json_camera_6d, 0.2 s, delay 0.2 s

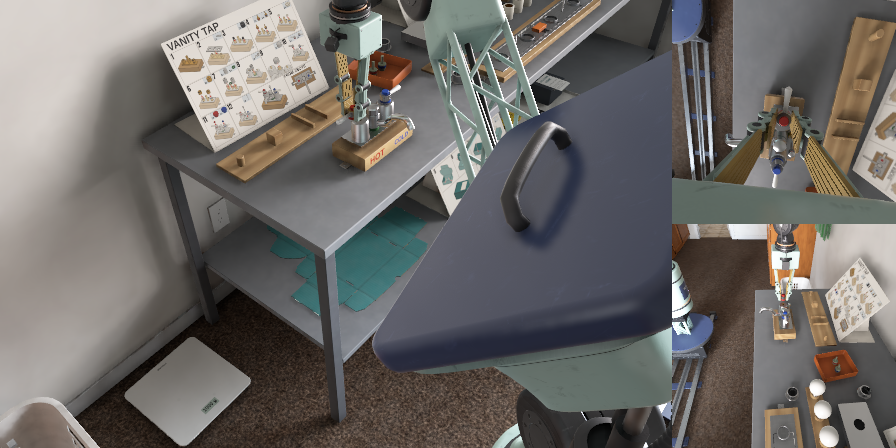R 42 -281 1581, 5 73 69, -74 -44 51, 27. Base. Camera 1842, -5 -72 -69
{"arm": {"position": [0.042, -0.281, 1.581], "rotation": [-0.672, 0.531, -0.516, -0.739, -0.436, 0.513], "gripper": 0.027}, "base": [0.000, 0.000, 0.000]}

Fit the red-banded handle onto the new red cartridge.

{"arm": {"position": [0.057, -0.292, 1.593], "rotation": [-0.672, 0.532, -0.515, -0.739, -0.438, 0.512], "gripper": 0.021}, "base": [0.000, 0.000, 0.000]}
